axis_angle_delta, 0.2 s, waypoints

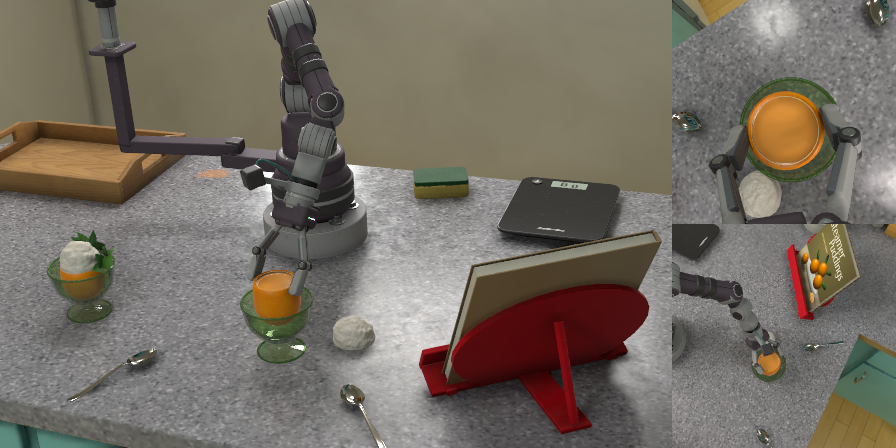R 333 86 110, 53 -16 -83, -28 -96 0, 59. Camera 1386 620 759, -83 -35 -44, -36 93 -6

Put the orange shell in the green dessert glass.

position: 0.0 0.1 -1.6; rotation: 0.71 -0.58 0.40 0.1; gripper: 5.6
